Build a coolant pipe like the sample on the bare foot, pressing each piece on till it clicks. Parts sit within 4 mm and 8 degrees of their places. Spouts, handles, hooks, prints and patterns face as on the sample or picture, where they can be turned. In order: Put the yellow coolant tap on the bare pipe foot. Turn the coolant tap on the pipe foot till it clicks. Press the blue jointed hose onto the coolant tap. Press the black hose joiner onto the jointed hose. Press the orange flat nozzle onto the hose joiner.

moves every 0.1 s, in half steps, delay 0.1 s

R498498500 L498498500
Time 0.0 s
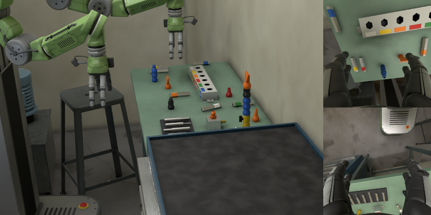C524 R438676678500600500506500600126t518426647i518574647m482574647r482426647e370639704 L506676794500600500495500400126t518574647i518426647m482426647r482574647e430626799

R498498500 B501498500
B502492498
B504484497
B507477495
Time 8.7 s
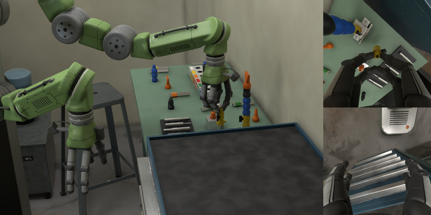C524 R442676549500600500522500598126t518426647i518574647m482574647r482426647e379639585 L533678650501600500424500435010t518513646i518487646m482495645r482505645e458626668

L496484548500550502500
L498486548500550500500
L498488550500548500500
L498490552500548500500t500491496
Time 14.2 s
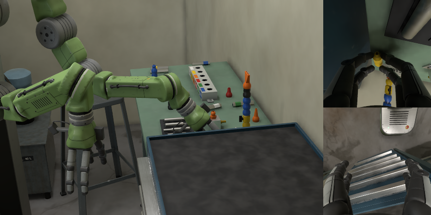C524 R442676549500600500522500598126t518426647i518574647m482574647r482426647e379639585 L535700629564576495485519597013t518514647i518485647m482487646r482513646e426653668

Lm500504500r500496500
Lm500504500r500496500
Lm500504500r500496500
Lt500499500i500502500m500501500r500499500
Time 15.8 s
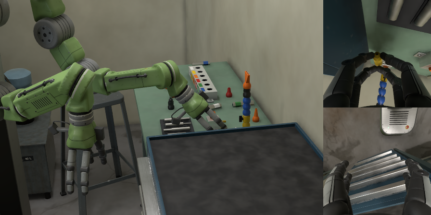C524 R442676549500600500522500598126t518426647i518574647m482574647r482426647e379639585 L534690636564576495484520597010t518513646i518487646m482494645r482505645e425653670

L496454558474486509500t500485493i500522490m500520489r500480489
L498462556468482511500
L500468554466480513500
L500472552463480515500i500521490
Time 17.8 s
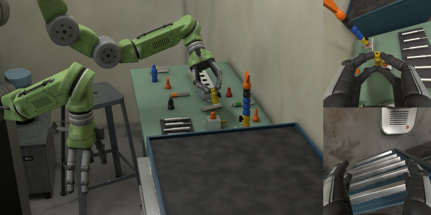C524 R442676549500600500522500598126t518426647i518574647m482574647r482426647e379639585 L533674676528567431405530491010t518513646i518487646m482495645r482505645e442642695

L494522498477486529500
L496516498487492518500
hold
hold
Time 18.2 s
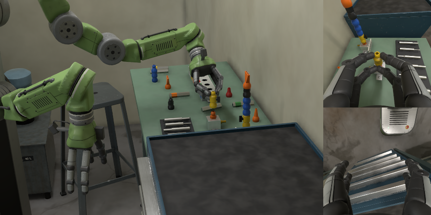C524 R442676549500600500522500598126t518426647i518574647m482574647r482426647e379639585 L533678676523561424403511480010t518513646i518487646m482495645r482505645e445640698

hold
L498498500500500500500
L498498500
L498502500
L498514500
L496522500
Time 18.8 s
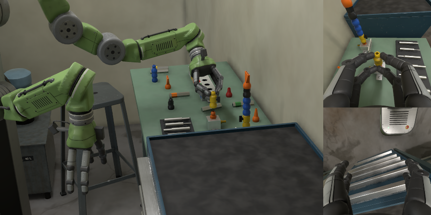C524 R442676549500600500522500598126t518426647i518574647m482574647r482426647e379639585 L532678676523561424403511480010t518513646i518487646m482495645r482505645e445640698

L496524500
L498520500
L498516500
L498512500t500492497i500512496m500511495r500489495
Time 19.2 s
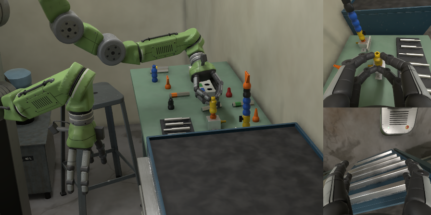C524 R442676549500600500522500598126t518426647i518574647m482574647r482426647e379639585 L532683676523561424403511480010t518513646i518487646m482495645r482505645e446641698

Lt500499500i500501500m500501500r500499500
Lt500501500i500499500m500499500r500501500
Lt500501500i500499500m500499500r500501500
Lt500502499i500499499m500498499r500502499
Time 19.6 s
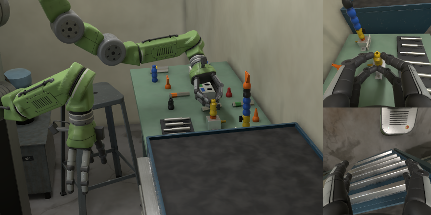C524 R442676549500600500522500598126t518426647i518574647m482574647r482426647e379639585 L532685676523561424403511480013t518514647i518485647m482493646r482507646e446641698

Lt500502499i500498499m500498499r500502499
Lt500508500i500492500m500489500r500511500
Li500493500m500488501r500512501
Lt500503500i500496500
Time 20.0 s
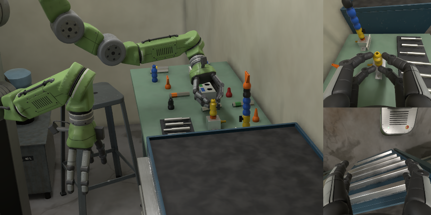C524 R442676549500600500522500598126t518426647i518574647m482574647r482426647e379639585 L532685676523561424403511480023t518520646i518481646m482487645r482513645e446641698

Lm500494501r500506501
Lt500499500i500501500
hold
L496498498502498500500
L496496498506494500500
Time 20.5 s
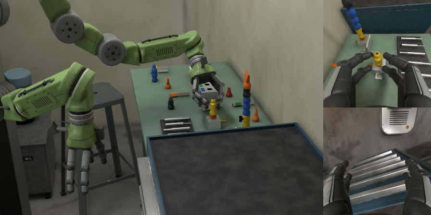C524 R442676549500600500522500598126t518426647i518574647m482574647r482426647e379639585 L532685676523561424403511480026t518521646i518479646m482479647r482521647e446641698

L496494500512490504500
L494492500520484509500
L492490498526478511500
L492490494530472513500
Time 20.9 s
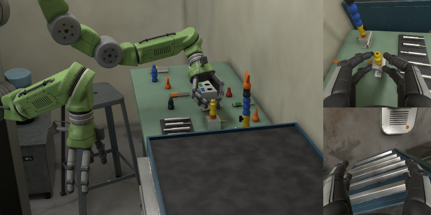C524 R442676549500600500522500598126t518426647i518574647m482574647r482426647e379639585 L532685677526568432404509473026t518521646i518479646m482479647r482521647e442643696

L492490494531470517500
L494488496531470519500
L494488496529472519500
L494492494529472521500
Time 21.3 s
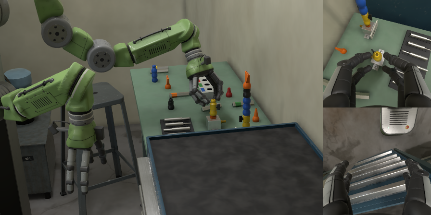C524 R442676549500600500522500598126t518426647i518574647m482574647r482426647e379639585 L531683676529585456411506455026t518521646i518479646m482479647r482521647e438643689

L496492494527472523500
L496492494527472525500
L496494494525472527500
L498494494523474527500e543470478
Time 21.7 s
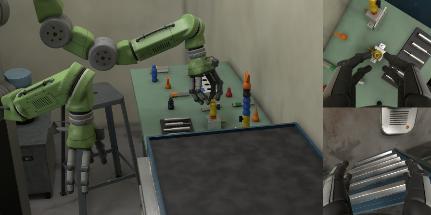C524 R442676549500600500522500598126t518426647i518574647m482574647r482426647e379639585 L530682676520596480422503438026t518521646i518479646m482479647r482521647e442639684

L498494494521476525500
L498494494517478523500
L498496496511484516500
L498496498506494508500
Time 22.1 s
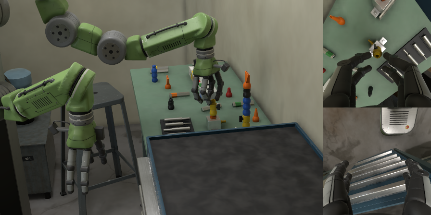C524 R442676549500600500522500598126t518426647i518574647m482574647r482426647e379639585 L530681675504600497434500425026t518521646i518479646m482479647r482521647e451633680

hold
hold
hold
hold
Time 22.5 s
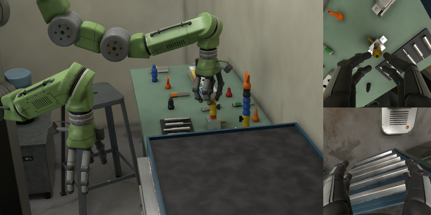C524 R442676549500600500522500598126t518426647i518574647m482574647r482426647e379639585 L529681675500600500436500423026t518521646i518479646m482479647r482521647e453631679

hold
L500500498
hold
hold
hold
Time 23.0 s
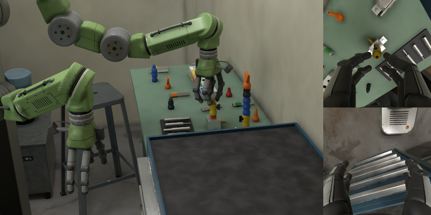C524 R442676549500600500522500598126t518426647i518574647m482574647r482426647e379639585 L530681675500600500436500423026t518521646i518479646m482479647r482521647e454631679

L496500502500496500500t500496500i500504500m500505500r500495500
L496500502500494500500
Lt500496500m500505500r500495500
Lt500496500i500504500m500505500r500495500
Lt500496500i500504500m500505500r500495500
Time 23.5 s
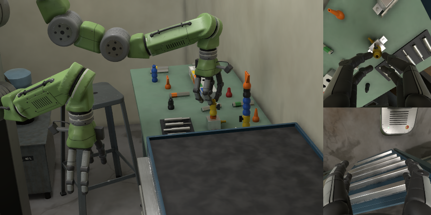C524 R442676549500600500522500598126t518426647i518574647m482574647r482426647e379639585 L529681675500600500438500421018t518517646i518483646m482483647r482516647e453631679

Lt500496500m500505500r500495500
Lt500498500i500504500m500505500r500495500
Lt500501500i500499500m500505500r500495500
Lm500505500r500495500
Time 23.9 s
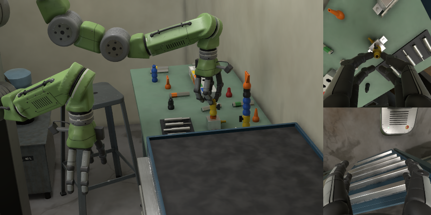C524 R442676549500600500522500598126t518426647i518574647m482574647r482426647e379639585 L530681675500600500438500421013t518514647i518485647m482489647r482511647e453631679

Lm500505500r500495500
Lt500495499i500507498m500505498r500495498
Lt500489496i500516494m500513493r500487493
Lt500484493i500523490m500520488r500480488
Lt500484493i500523490m500521488r500479488
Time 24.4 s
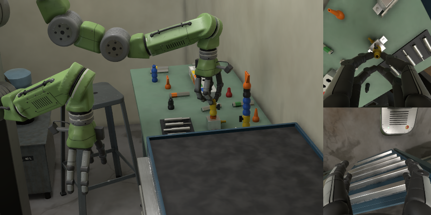C524 R442676549500600500522500598126t518426647i518574647m482574647r482426647e379639585 L530682675500600500438500421011t518513646i518486646m482494646r482506646e453631679

L496496500
hold
Li500523489
hold
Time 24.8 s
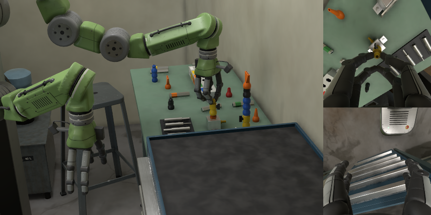C524 R442676549500600500522500598126t518426647i518574647m482574647r482426647e379639585 L529681675500600500438500421010t518512646i518487646m482495646r482505646e453631679

hold
L498484502500508500500
L500470504500520500500
L502474504500538500500
L506484506500554500500
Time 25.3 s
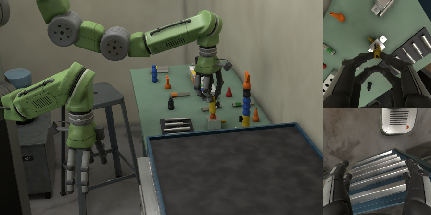C524 R442676549500600500522500598126t518426647i518574647m482574647r482426647e379639585 L530678675500600500433500426010t518512646i518487646m482495646r482505646e454630679

L506490506500562500500
L508494504500564500500
L508494504500564500500
L508496504500562500500
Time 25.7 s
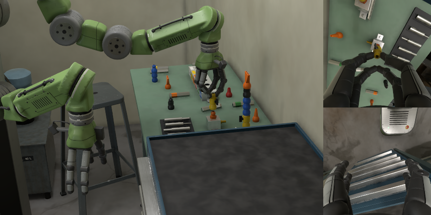C524 R442676549500600500522500598126t518426647i518574647m482574647r482426647e379639585 L531676676500600500408500462010t518512646i518487646m482495646r482505646e456629679

L508496502500562500500
L506496500500564500500
L498498500500500500500
hold
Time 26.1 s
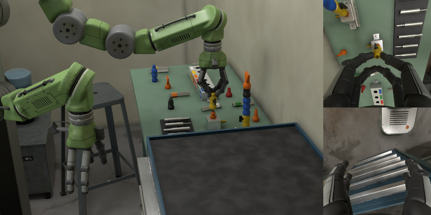C524 R442676549500600500522500598126t518426647i518574647m482574647r482426647e379639585 L533675677500600500400500509010t518512646i518487646m482495646r482505646e458629680

hold
hold
hold
L498498500500502500500
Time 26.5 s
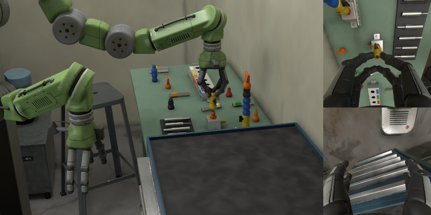C524 R442676549500600500522500598126t518426647i518574647m482574647r482426647e379639585 L533676677500600500400500496010t518512646i518487646m482495646r482505646e458628680

R504502496 L500498500500512500500
R508506494 L502498500500526498500
R512510492 L504498500500542498500
R514510491e514500493 L504498498500552500500
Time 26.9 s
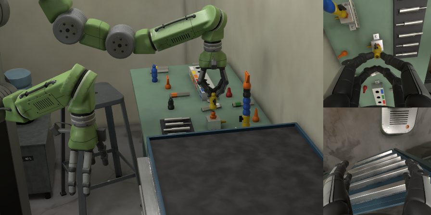C524 R444677548500600500522500598126t518426647i518574647m482574647r482426647e380639585 L534676677500600500401500510010t518512646i518487646m482495646r482505646e458628680

R514510491e512494492 L506498498500556500500
R512508490 L506496496500558500500
R508506494 L506498496500558500500
R504502498 L506496494500558500500
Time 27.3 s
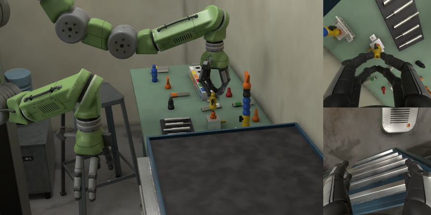C524 R447679546500600500522500598126t518426647i518574647m482574647r482426647e383639583 L535675676500600500414500551010t518512646i518487646m482495646r482505646e459629679

L504498494500556500500
R498500500 L502496494500558498500
L502498494500558498500
L502496492500558500500
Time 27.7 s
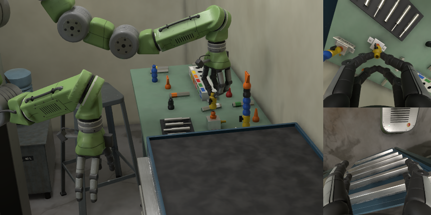C524 R447679546500600500522500598126t518426647i518574647m482574647r482426647e384640583 L537675675500600500443500582010t518512646i518487646m482495646r482505646e461629679

L500498492500558500500
L500498490500558500500
L500498490500556500500
L498496492500554500500
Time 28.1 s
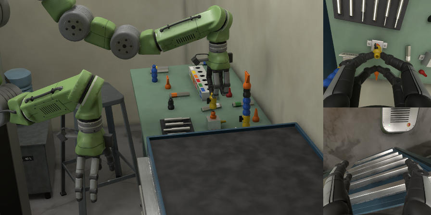C524 R447679546500600500522500598126t518426647i518574647m482574647r482426647e384640583 L538675673500600500483500599010t518512646i518487646m482495646r482505646e462629678

L496498494500546500500
L496498496500534500500
L498498498500518500500
hold
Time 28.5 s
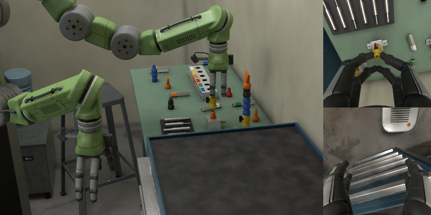C524 R447679546500600500522500598126t518426647i518574647m482574647r482426647e384640583 L538675672500600500514500599010t518512646i518487646m482495646r482505646e462629677

hold
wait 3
R496498500
hold
hold
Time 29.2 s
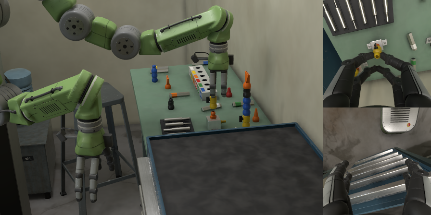C524 R447679546500600500522500598126t518426647i518574647m482574647r482426647e383640583 L538675672500600500514500599010t518512646i518487646m482495646r482505646e462629677

hold
L496510500
L496522500
L496526500
L498526500
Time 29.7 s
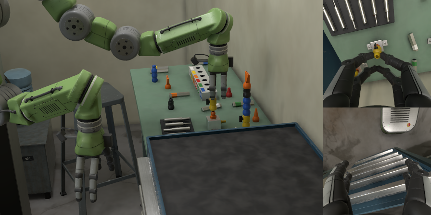C524 R447679546500600500522500598126t518426647i518574647m482574647r482426647e383640583 L537678672500600500514500599010t518512646i518487646m482495646r482505646e462630677

L496526500
L494526502
L492532502
L492540504
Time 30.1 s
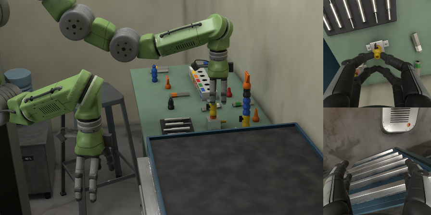C524 R447679546500600500522500598126t518426647i518574647m482574647r482426647e383640583 L538682671500600500514500599010t518513646i518487646m482495646r482505646e461631677

L492540504
L494536504
hold
hold
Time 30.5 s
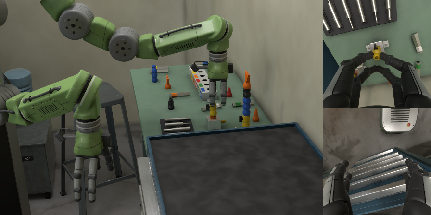C524 R447679546500600500522500598126t518426647i518574647m482574647r482426647e384640583 L537683671500600500514500599010t518511645i518485645m482495646r482505646e462631677

L494520502t500489496i500519493m500515492r500485492
L494506502t500496499i500507498m500505498r500495498
L496498502t500501500i500499500m500499500r500501500
L496492500t500501500m500499500r500501500
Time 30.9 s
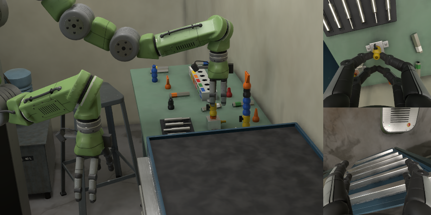C524 R447679546500600500522500598126t518426647i518574647m482574647r482426647e384640583 L538683672499600500514500599010t518512645i518485646m482494646r482506646e462630677

L496488500t500502500i500498500m500499500r500501500
L496486500t500502500i500498500m500498500r500502500
L496474500t500506500i500494500m500493500r500507500
Re502498498 L494464504t500507500i500494500m500488500r500512500e504498500
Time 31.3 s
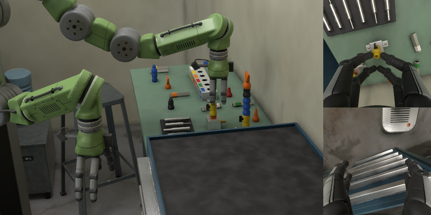C524 R447679546500600500522500598126t518426647i518574647m482574647r482426647e383640583 L538681672500600500514500599015t518514646i518483646m482492646r482508646e461631677

L485464527500498500500t500505500i500496500m500489500r500511500
L476470553500494500500t500502501i500500501
L465476575500492500500r500504501
L457484590500490500500m500498501
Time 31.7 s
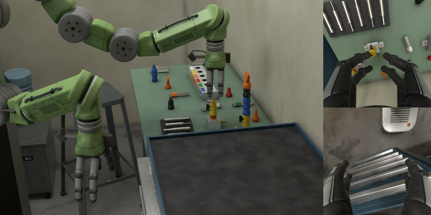C524 R447679546500600500522500598126t518426647i518574647m482574647r482426647e383639583 L535674677500600500512500599027t518521646i518478646m482481646r482519646e460631680

L454490598500490500500
L454494596500490502500e469498539
L456496596502488502500
L456500596502488500500
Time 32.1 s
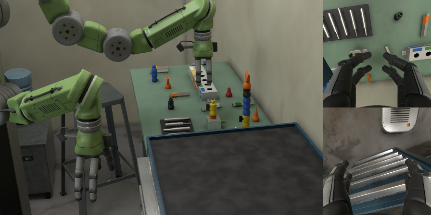C524 R447679546500600500522500598126t518426647i518574647m482574647r482426647e383639583 L526672698501600499505501600026t518521647i518479647m482479647r482521647e453633689

L454504596500490500500
L454502594500490500500
L454502596502488502500
L454504596502488502500
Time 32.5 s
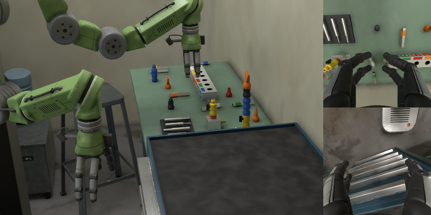C524 R447679546500600500522500598126t518426647i518574647m482574647r482426647e383639583 L517672719501600499497501600026t518521647i518479647m482479647r482521647e447634697

L456506594502490500500
L456508594500490500500
L456508594500490500500
L454508596502490500500
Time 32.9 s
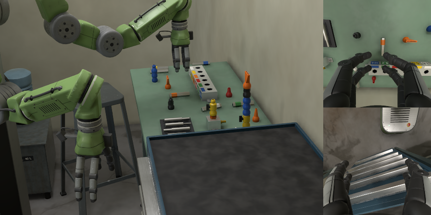C524 R447679546500600500522500598126t518426647i518574647m482574647r482426647e383639583 L507674740500600499488501599026t518521647i518479647m482479647r482521647e443635705

L454512596502490500500
L456512594502490500500
L457514592502490500500
L455516592502490500500
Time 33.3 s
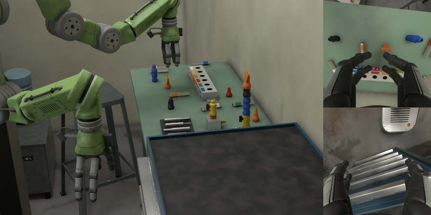C524 R447679546500600500522500598126t518426647i518574647m482574647r482426647e383639583 L498676761500600499481501598026t518521647i518479647m482479647r482521647e441635715

L454518594502490500500
L457518588502492500500
L465514573502494498500
L474510555502496498500
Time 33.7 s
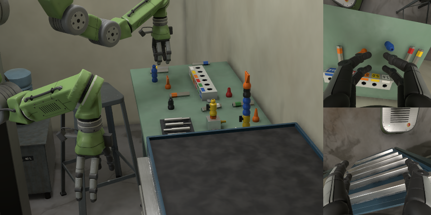C524 R447679546500600500522500598126t518426647i518574647m482574647r482426647e383639583 L489681782500600499474501597026t518521647i518479647m482479647r482521647e439632725

L485504527
L494500506
hold
hold
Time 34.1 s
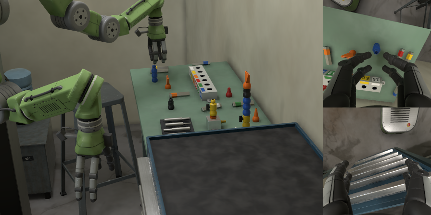C524 R447679546500600500522500598126t518426647i518574647m482574647r482426647e383639583 L485683789500600500472501596026t518521647i518479647m482479647r482521647e438631729

hold
hold
L498512498t500495500i500506500m500506500r500494500
L498528496
